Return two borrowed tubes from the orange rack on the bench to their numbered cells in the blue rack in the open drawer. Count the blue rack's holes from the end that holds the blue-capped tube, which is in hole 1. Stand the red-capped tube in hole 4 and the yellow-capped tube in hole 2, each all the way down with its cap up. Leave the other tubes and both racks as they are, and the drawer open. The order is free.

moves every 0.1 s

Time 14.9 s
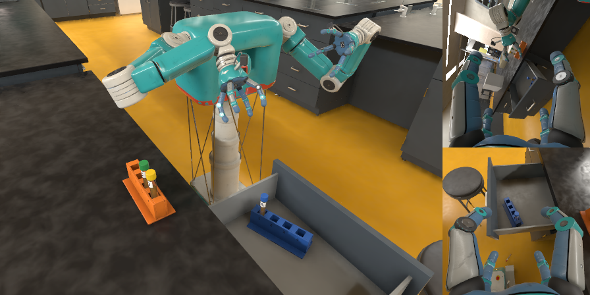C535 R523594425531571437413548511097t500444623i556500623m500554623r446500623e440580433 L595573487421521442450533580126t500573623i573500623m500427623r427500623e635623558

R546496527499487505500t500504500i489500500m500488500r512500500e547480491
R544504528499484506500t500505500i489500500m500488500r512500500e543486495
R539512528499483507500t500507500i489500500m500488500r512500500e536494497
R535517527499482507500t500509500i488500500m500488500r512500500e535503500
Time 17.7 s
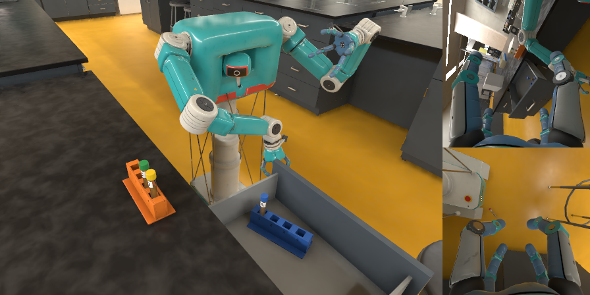C535 R561686468523597497508495400050t500468623i531500623m500531623r469500623e489606441 L596573487421521442450533580126t500573623i573500623m500427623r427500623e635623558

R486539500499483507500
R484540498499483507500
R481542497499483507500
R479543495498483507500
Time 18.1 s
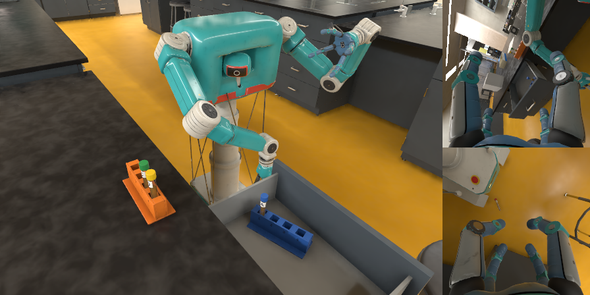C535 R553707467511599501537497407050t500468623i531500623m500531623r469500623e490612445 L596573487421521442450533580126t500573623i573500623m500427623r427500623e635623558

R476543493498483507500
R472542491499484507500
R470539491499487506500
R471535490499490504500
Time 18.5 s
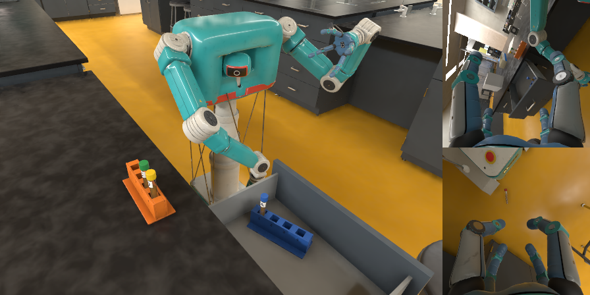C535 R541725463501600500557500418050t500468623i531500623m500531623r469500623e490620450 L596573487421521442450533580126t500573623i573500623m500427623r427500623e635623558

R475527491499494502500
R480519492
R489510495
R496502498500500500500
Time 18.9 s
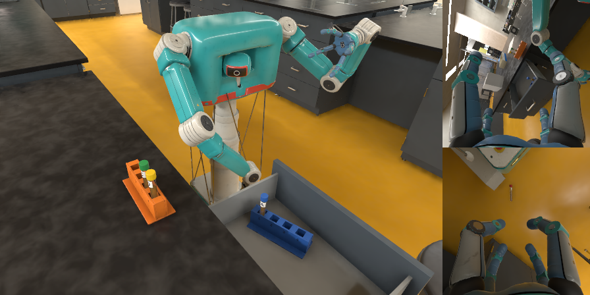C535 R534733460500600500559500420050t500468623i531500623m500531623r469500623e486625451 L595573487421521442450533580126t500573623i573500623m500427623r427500623e635623558

hold
hold
R500499501
R500500501 L499500501
R500503501e501505500 L499504501e503504502
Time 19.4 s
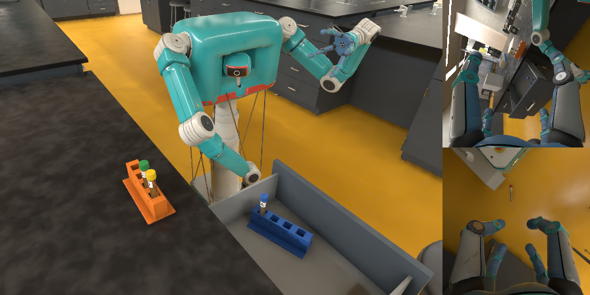C535 R533733460500600500559500420050t500468623i531500623m500531623r469500623e486625452 L595574487421521442450533580126t500573623i573500623m500427623r427500623e635624558

R500507501e501509499 L500507501e505507503
R500510500e500512498 L500510501e505510503
R500513500e500515498 L499513500e504513502
R500516501e500518498 L499516500e504516502
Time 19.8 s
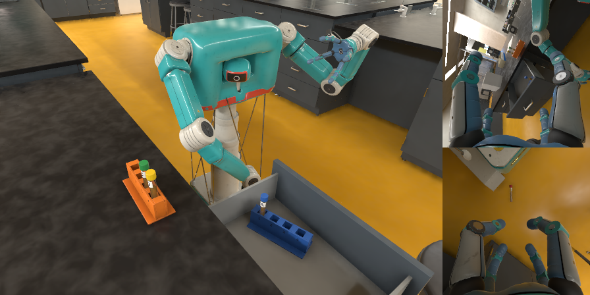C535 R533739460500600500559500420050t500468623i531500623m500531623r469500623e486630451 L595580487421521442450533580126t500573623i573500623m500427623r427500623e637628559

R499519501e501520498 L500518501e504519502
R499521500e501522499 L500521501e503521503
R500524500e502524501 L500524501e502523504
R500524500e502525501 L500525500e502523504
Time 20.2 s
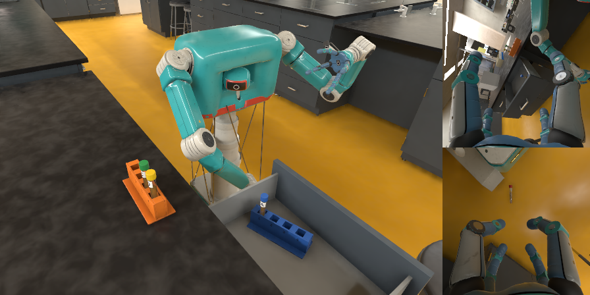C535 R533748460500600500559500420050t500468623i531500623m500531623r469500623e487640451 L596589487421521442450533580126t500573623i573500623m500427623r427500623e638637560

R500521501e501522499 L500521500e502521501
R499518500500500500500e500520497 L499518501e503520500
R499517500e500520497 L499517501e503520500
R500518501e501521498 L499519501e503520500
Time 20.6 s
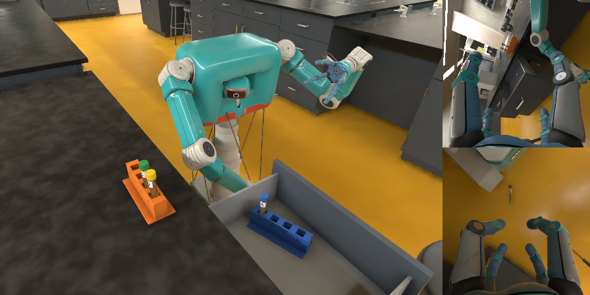C535 R533759461500600500559500420050t500468623i531500623m500531623r469500623e487649450 L596599487421521442450533580126t500573623i573500623m500427623r427500623e640646561

R500518501e501520497 L500518501e503520500
R499519501e501521497 L500518500e503520500
R499519500e500521497 L500518500e503520499
R500519501e501521497 L499519501501500500500e503521500
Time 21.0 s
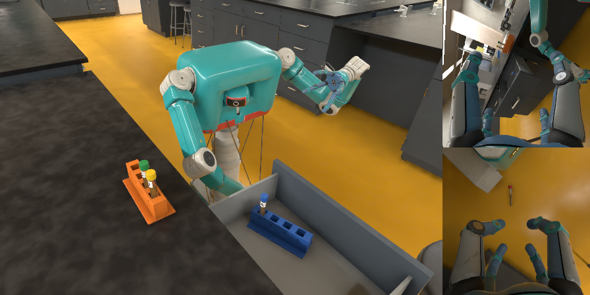C535 R533768461500600500559500420050t500468623i531500623m500531623r469500623e487659448 L596608486421521442450533580126t500573623i573500623m500427623r427500623e641655561

R500518501e501521497 L499519501e503521500
R500518501e501521497 L500518500e503520500
R500518500e501520496 L500517500e503520500
R499518500e501521496 L500518501e503521500
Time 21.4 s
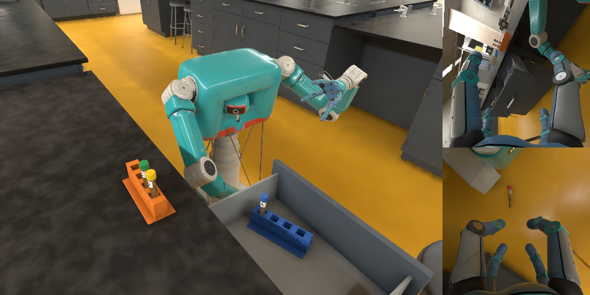C535 R533776461500600500559500420050t500468623i531500623m500531623r469500623e487667447 L596616486421521442450532580126t500573623i573500623m500427623r427500623e642664560

R499518500501500500500e500521496 L500518501e503521500
R500518500e501521496 L499518501e503521499
R500518501e501521496 L499518500e503521499
R499519501e501522496 L500519500e503521499
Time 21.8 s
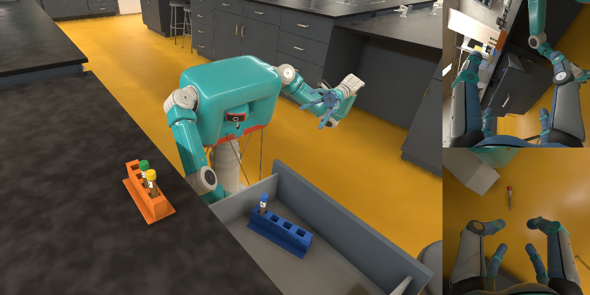C535 R533785461500600501559501420050t500468623i531500623m500531623r469500623e488676445 L596626486421521442450532580126t500573623i573500623m500427623r427500623e644673560

R500518500e501521496 L500518501e504521499
R500518500e501522496 L499518501e504521499
R500518500e501521495 L499518501e504521499
R499518501e501522495 L499518501e504521498
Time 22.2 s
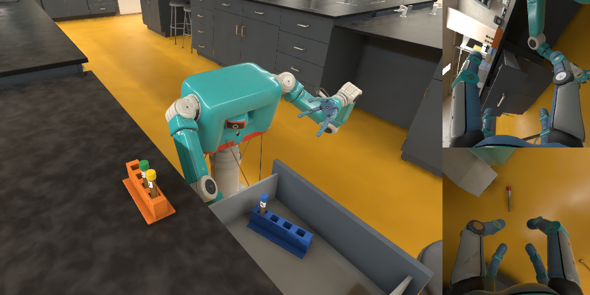C535 R533794461500600501559501420050t500468623i531500623m500531623r469500623e488686443 L596635486421521442449532580126t500573623i573500623m500427623r427500623e645682559

R499519501e500523496 L500519500e504522499
R500519500e501523496 L500519500e504521499
R500519500e501523496 L500519501e503522499
R500518500e501522496 L499518501e504521498
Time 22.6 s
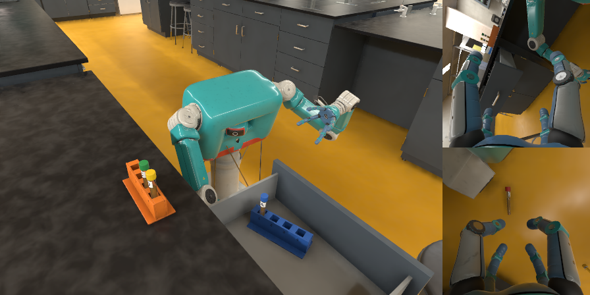C535 R533803461500600501559501420050t500468623i531500623m500531623r469500623e488695441 L596644486421521442449532580126t500573623i573500623m500427623r427500623e647691559

R499517500500500501500e501521495 L499517501e504520498
R500518500e501522495 L499517501e504520498
R500519501e501523495 L500518500500500501500e504521498
R500518501e500523494 L500518500e504522498
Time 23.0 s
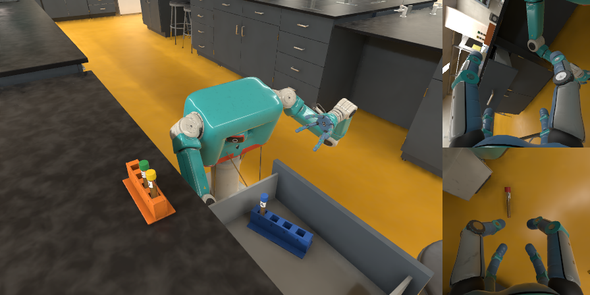C535 R533812461499600501559502420050t500468623i531500623m500531623r469500623e488705439 L596652486421521442449531580126t500573623i573500623m500427623r427500623e649700558

R500518500e500523494 L499519501e504521498
R500519500e500523495 L499519501e504522498
R500519500e500523495 L500519501e504521497
R500519500e500523495 L499518501e505521497
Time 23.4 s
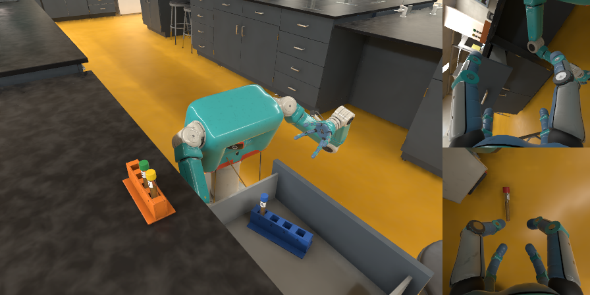C535 R533820461499600501559502420050t500468623i531500623m500531623r469500623e488715436 L596661486421521442449532580126t500573623i573500623m500427623r427500623e651709557

R500519500e500523495 L499519501e505521497
R500518499499500499500e500523494 L500518501e505521497
R500517499e500523494 L500517501e506520496
R501516499e499522493 L499515501e507518495
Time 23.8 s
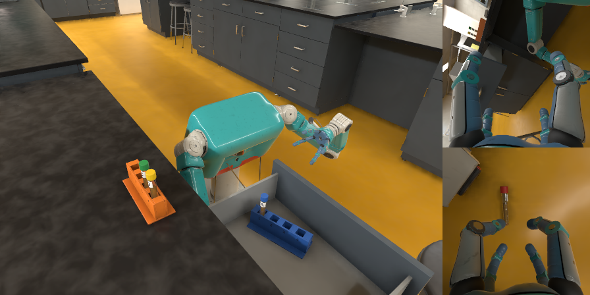C535 R533828461500600501559501420050t500468623i531500623m500531623r469500623e488725433 L596669486421521442449532580126t500573623i573500623m500427623r427500623e653718555

R501512499e499520493 L499512501499500499500e507515494
R500509499e499515495 L499508501e505511495
R501506499e500510498 L499505501e503508498
Re500505499 L499503502e501505500
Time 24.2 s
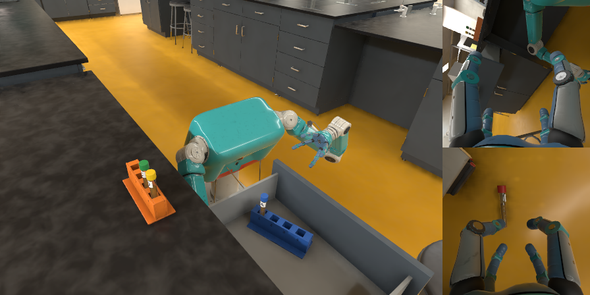C535 R533833460500600501559501420050t500468623i531500623m500531623r469500623e487731431 L596673487421521442449533580126t500573623i573500623m500427623r427500623e656723553

R500500500499500500500 Le500502501
hold
hold
hold
R495505504 L500499500
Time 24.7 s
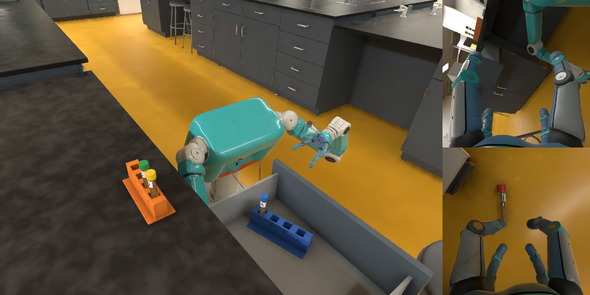C535 R534833460500600500559500420050t500468623i531500623m500531623r469500623e487732431 L595673487421521442449533580126t500573623i573500623m500427623r427500623e656723553

R491511508
R489515510
R488518510
R488521509
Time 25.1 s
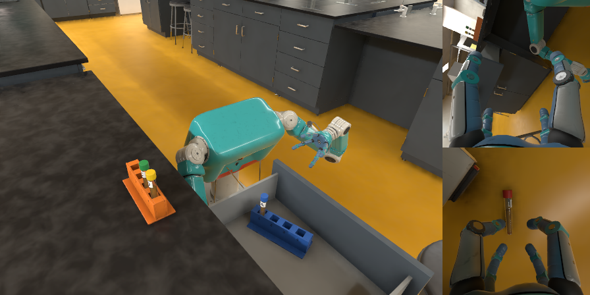C535 R529839464500600500559500420050t500468623i531500623m500531623r469500623e486736434 L596673487421521442449533580126t500573623i573500623m500427623r427500623e656723553

R490522508
R493520506
R496518504
R497515502
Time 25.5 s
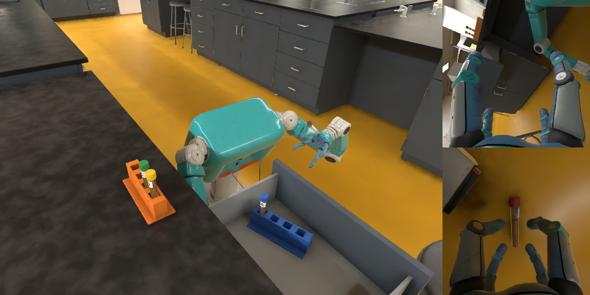C535 R526849466500600500559500419050t500468623i531500623m500531623r469500623e485742440 L596673487421521442449533580126t500573623i573500623m500427623r427500623e656723553

R499511501501500499500
R499505500
hold
R500499501
hold
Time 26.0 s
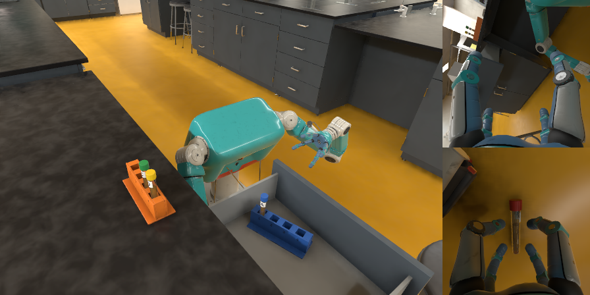C535 R526852467501600501559500419050t500468623i531500623m500531623r469500623e486743442 L596673487421521442449533580126t500573623i573500623m500427623r427500623e656723553

R500500500
R500504500
R501509500
R501511500499499500500
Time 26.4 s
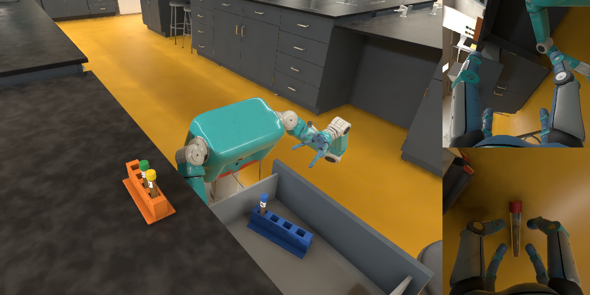C535 R526854467501600501559500420050t500468623i531500623m500531623r469500623e487744444 L596673487421521442449533580126t500573623i573500623m500427623r427500623e656723553

R500510499
R500509500
R500507500
R500503501
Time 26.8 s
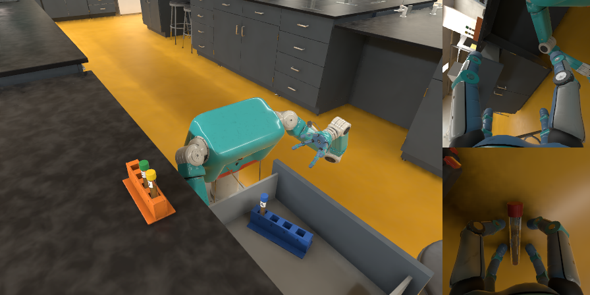C535 R526859467500600500560500420050t500468623i531500623m500531623r469500623e488747447 L596673487421521442449533580126t500573623i573500623m500427623r427500623e656723553

hold
hold
Rt500513501i493500502m500493502r507500502
hold
Rt500514500m500492501
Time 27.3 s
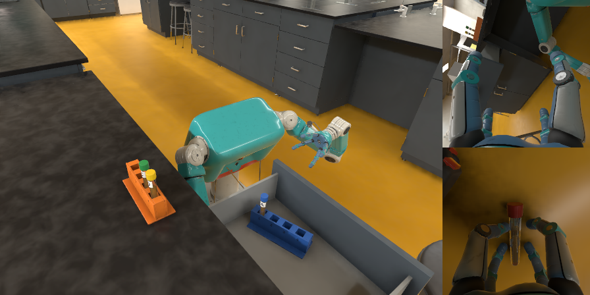C535 R526859467500600500560500420035t500478624i530500625m500527625r469500625e488746447 L596673487421521442449533580126t500573623i573500623m500427623r427500623e656723553

Ri495500500m500490499r506500500
Ri496500499m500491498
hold
hold
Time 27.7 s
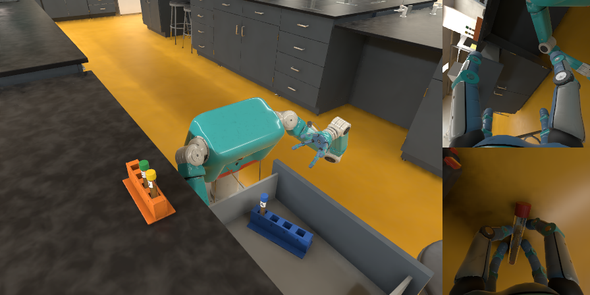C535 R526859467500600500560500420022t500483623i529500625m500519624r470500625e488746447 L596673487421521442449533580126t500573623i573500623m500427623r427500623e656723553

R500501500500500500500
hold
hold
R500498500
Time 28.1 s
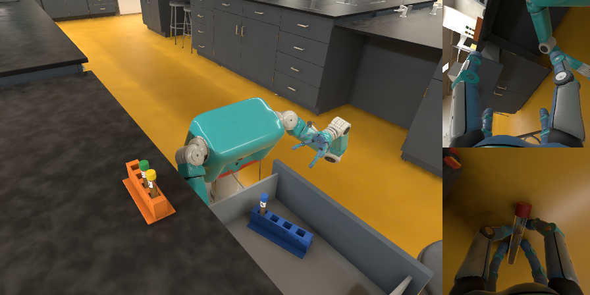C535 R526859467500600500560500420021t500483623i528500625m500518623r471500625e488746447 L596673487421521442449533580126t500573623i573500623m500427623r427500623e656723553

R500495500
R500490500
R500487500m500499500
R500487500
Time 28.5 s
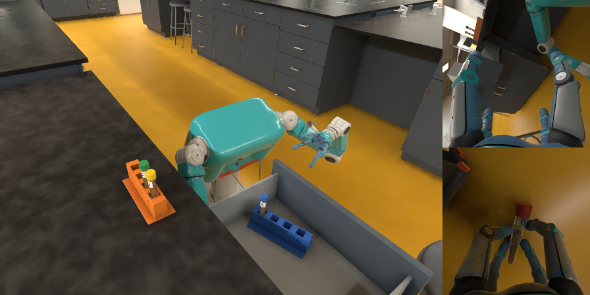C535 R526855467500600500560500420021t500483623i527500625m500518623r474500625e487745444 L596673487421521442449533580126t500573623i573500623m500427623r427500623e656723553

R499488500
R500492500m500498500
Rm500497500
Rt500501499m500496499
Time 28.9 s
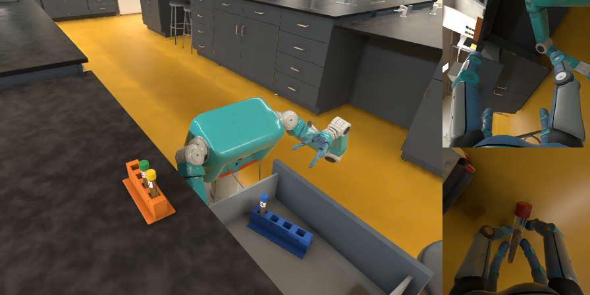C535 R526852467500600500560500420021t500483623i527500625m500517624r474500625e486743442 L596673487421521442449533580126t500573623i573500623m500427623r427500623e656723553

hold
R500497501500501500500t500502499m500496498r502500500
R500491500500505500500r504500501
R500484499500509500500t500502500m500497497
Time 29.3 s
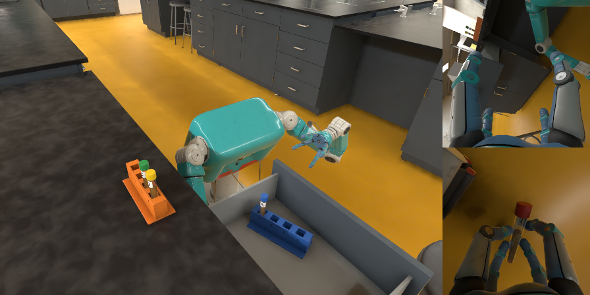C535 R526850467500600500556500417019t500483623i526500625m500516623r475500626e485743441 L596673487421521442449533580126t500573623i573500623m500427623r427500623e656723553

R502479498500513500500r504500500
R503477497500517500500m500498498
R504478497500518500500t500502500m500499499
R505480497500518500500
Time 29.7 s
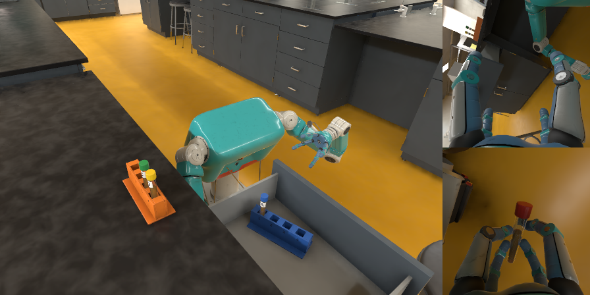C535 R527842465500600500537500407019t500484623i526500625m500516622r476500626e481740437 L596673487421521442449533580126t500573623i573500623m500427623r427500623e656723553

R506481495500518500500
R506482494500518500500
R508482492500518500500
R510482491500517500500
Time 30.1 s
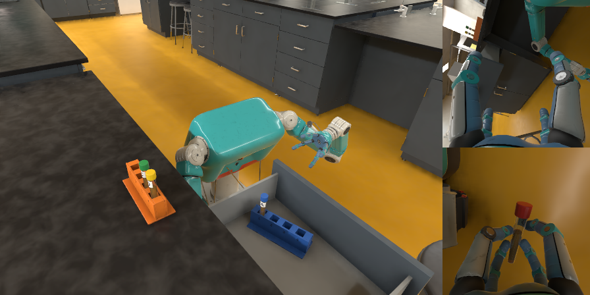C535 R530834463500600500510500400019t500484624i526500625m500517622r476500626e479738435 L596673487421521442449533580126t500573623i573500623m500427623r427500623e656723553

R511483489500516500500
R511485490500513500500
R507490494500507500500
hold
